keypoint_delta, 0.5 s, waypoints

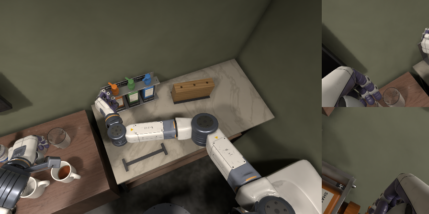R -151 851 471, 25 22 94, -97 -1 26, 0, tips 24 47 82, 16 53 126, 6 44 76, -10 39 71, -22 39 62. L -308 707 171, 7 99 11, 39 7 -92, 24, tips 15 -27 124, 21 -66 126, 4 -66 125, -13 -67 121, -28 -69 110. Camera 1055, 7 90 44, 100 -8 0

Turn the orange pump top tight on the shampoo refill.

R496481509503533487504529490t498498498i501494499m500499498r500500496l500500497 L500500500498500504502500496t500500500i500500500l500500500
